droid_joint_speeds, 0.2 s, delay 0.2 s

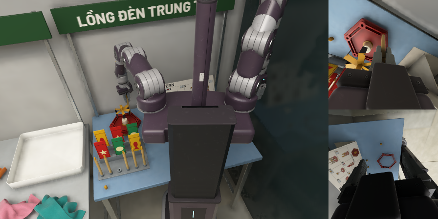R joints 32 16 13 141 1 10 35, 260 -310 383, 0 0 -100, -93 -38 0, 94. L joints 29 77 16 57 1 31 1, 479 420 144, 0 -1 -100, 50 -86 1, 13. Torso joints 969. Base. Camera -665 77 1140, 72 6 -69, 4 -100 -5

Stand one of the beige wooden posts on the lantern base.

[0.00, 0.00, 0.00, 0.00, 0.00, 0.00, -0.01, 0.00, 0.00, -0.06, 0.01, 0.04, 0.00, 0.00, 0.00, 1.00, 0.000, 0.000, 0.000, 0.00]
